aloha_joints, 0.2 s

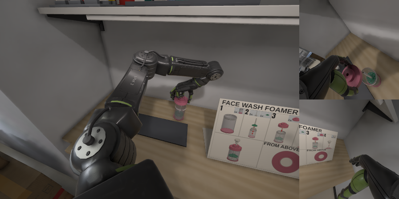R joints 99 37 -66 94 -112 98 -129, 545 -162 358, 0 0 -100, 100 0 0, 96, tips 15 -12 123, 21 106 124, 4 106 125, -13 107 122, -28 104 102. L joints 108 52 -116 80 85 -114 149, 464 447 182, -1 0 -100, 60 -80 0, 68, tips 15 -4 125, 24 -87 125, 6 -88 125, -10 -43 56, -22 -42 51. Torso joints 452. Base. Head 62 38. Camera 65 77 583, 37 69 -62, 88 -47 0
[1.893, 0.905, -2.020, 1.395, 1.487, -1.993, 2.598, 0.71, 0.015, -0.004, 0.125, 0.024, -0.087, 0.125, 0.006, -0.088, 0.125, -0.010, -0.043, 0.056, -0.022, -0.042, 0.051, 1.731, 0.640, -1.147, 1.646, -1.948, 1.709, -2.244, 1.00, 0.015, -0.012, 0.123, 0.021, 0.106, 0.124, 0.004, 0.106, 0.125, -0.013, 0.107, 0.122, -0.028, 0.104, 0.102, 0.452, 0.000, 0.000, 0.000, 1.082, 0.665]

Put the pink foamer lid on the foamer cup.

[1.889, 0.861, -2.071, 1.301, 1.494, -1.943, 2.556, 0.56, 0.017, -0.041, 0.119, 0.022, -0.068, 0.124, 0.005, -0.069, 0.121, -0.010, -0.043, 0.056, -0.022, -0.042, 0.050, 1.725, 0.641, -1.148, 1.651, -1.951, 1.705, -2.241, 1.00, 0.015, -0.012, 0.123, 0.021, 0.106, 0.124, 0.004, 0.106, 0.125, -0.013, 0.107, 0.122, -0.028, 0.104, 0.102, 0.455, 0.000, 0.000, 0.000, 1.081, 0.665]
